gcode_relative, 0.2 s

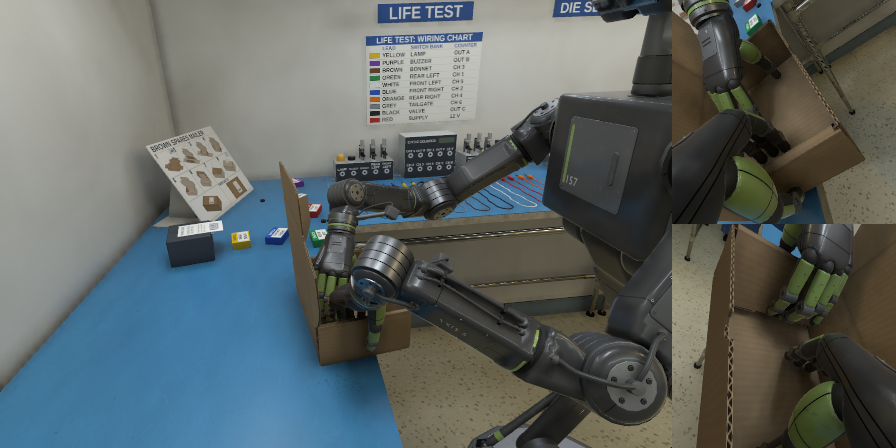R 553 -31 915, 1 2 -100, 32 95 2, 96, tips 16 -9 123, 21 106 124, 4 107 125, -13 107 122, -27 103 103. L 523 109 932, 1 -2 -100, -23 97 -2, 42, tips 15 -25 123, 21 -80 126, 4 -84 125, -12 -83 122, -28 -103 102. Base. Camera 589 655 1365, -4 -93 -38, -100 6 -4

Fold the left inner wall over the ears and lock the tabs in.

T1 G91 G1 X0.0 Y0.0 Z0.0 A0.0 B0.0 C0.0 S95.6
T2 G91 G1 X-0.4 Y2.5 Z-1.7 A0.0 B0.0 C0.0 S21.5
T2 M100 (thumb) 0.1 -4.1 -2.1
T2 M100 (index) 0.1 3.5 -1.8
T2 M100 (middle) 0.0 2.9 -1.0
T2 M100 (ring) 0.0 2.2 0.0
T2 M100 (little) 1.2 16.2 7.1
